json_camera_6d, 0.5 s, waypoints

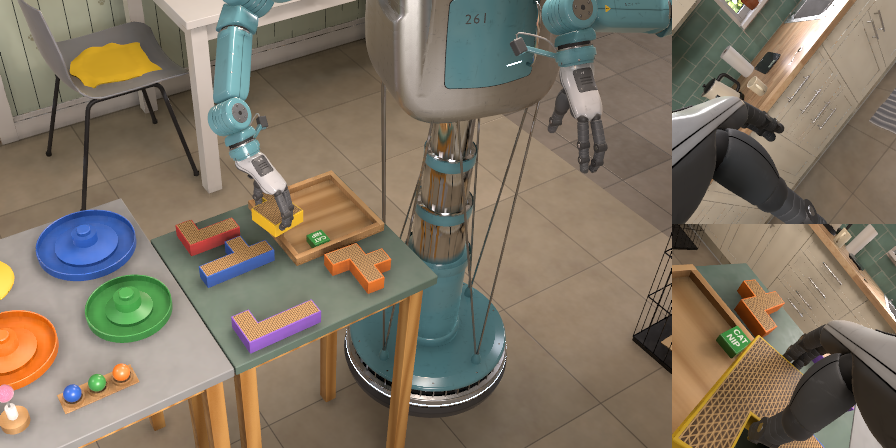R -136 -25 1760, -1 76 65, 69 48 -54, 73, tips 15 4 125, 21 92 126, 4 92 125. L 398 -133 1413, -1 75 66, -31 -63 71, 96, tips 15 12 123, 21 -106 124, 4 -106 125. Base. Camera 1237, 1 -75 -66
{"right": {"position": [-0.136, -0.025, 1.760], "rotation": [0.725, -0.443, 0.528, 0.689, 0.482, -0.541], "gripper": 0.073, "thumb": [0.015, 0.004, 0.125], "index": [0.021, 0.092, 0.126], "middle": [0.004, 0.092, 0.125]}, "left": {"position": [0.398, -0.133, 1.413], "rotation": [-0.951, 0.194, -0.243, -0.310, -0.630, 0.712], "gripper": 0.096, "thumb": [0.015, 0.012, 0.123], "index": [0.021, -0.106, 0.124], "middle": [0.004, -0.106, 0.125]}, "base": [0.000, 0.000, 0.000]}

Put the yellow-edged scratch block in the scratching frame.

{"right": {"position": [-0.108, -0.068, 1.811], "rotation": [0.028, -0.652, 0.758, 0.999, 0.030, -0.012], "gripper": 0.058, "thumb": [0.016, 0.030, 0.123], "index": [0.020, 0.075, 0.126], "middle": [0.004, 0.082, 0.124]}, "left": {"position": [0.398, -0.133, 1.413], "rotation": [-0.951, 0.194, -0.243, -0.310, -0.630, 0.712], "gripper": 0.096, "thumb": [0.015, 0.012, 0.123], "index": [0.021, -0.106, 0.124], "middle": [0.004, -0.106, 0.125]}, "base": [0.000, 0.000, 0.000]}
